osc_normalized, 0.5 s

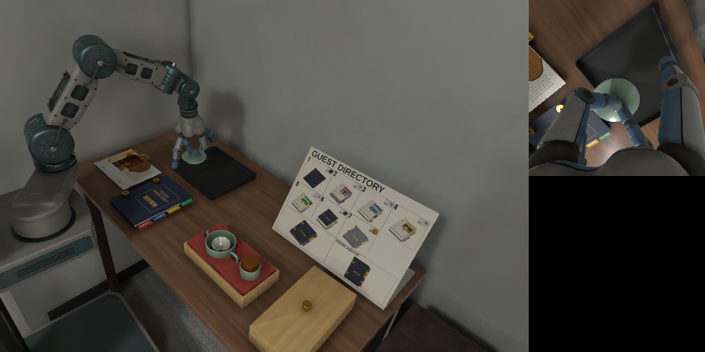R 593 90 897, 9 2 -100, 23 -97 0, 11, tips 0 -15 155, 97 0 156, 0 15 156, -99 0 155. Base. Camera -27 -922 1651, 57 58 -59, 75 -66 7

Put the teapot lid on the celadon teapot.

[-0.284, -0.662, 0.093, -0.005, -0.011, -0.229, 1.00, 0.000, 0.000, 0.000, 0.000, 0.000, 0.000, 0.000, 0.000, 0.000, 0.000, 0.000, 0.000, 0.000, 0.000, 0.000]
